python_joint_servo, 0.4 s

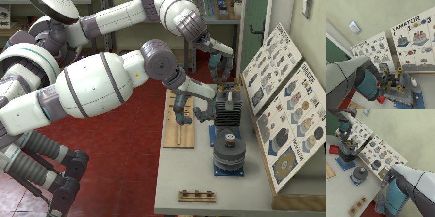R joints -4 103 61 94 104 -71 -3, 719 -525 287, 0 0 -100, 94 34 0, 9, tips 24 37 133, 26 79 135, 9 54 93. L joints 145 9 -91 83 69 -105 103, 820 -112 242, 4 3 -100, -82 -57 -5, 2, tips 19 -41 153, 27 -70 154, 9 -55 87. Torso joints 272. Base. Camera 686 -1513 896, -5 87 -49, 100 5 -1
right.servo_j([-0.077, 1.804, 1.062, 1.645, 1.812, -1.240, -0.054])
right.gripper.move(0.009)
right.move_thumb(0.024, 0.037, 0.133)
right.move_index(0.026, 0.079, 0.135)
right.move_middle(0.009, 0.054, 0.093)
left.servo_j([2.529, 0.153, -1.596, 1.451, 1.210, -1.835, 1.803])
left.gripper.move(0.002)
left.move_thumb(0.019, -0.041, 0.153)
left.move_index(0.027, -0.070, 0.154)
left.move_middle(0.009, -0.055, 0.087)
torso.move(0.272)
base.move(0.000, 0.000, 0.000)

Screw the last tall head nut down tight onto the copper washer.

right.move_thumb(0.024, 0.038, 0.133)
right.move_middle(0.009, 0.054, 0.092)
left.servo_j([2.528, 0.154, -1.596, 1.452, 1.210, -1.834, 1.803])
left.gripper.move(0.003)
left.move_thumb(0.015, -0.039, 0.153)
left.move_index(0.030, -0.073, 0.155)
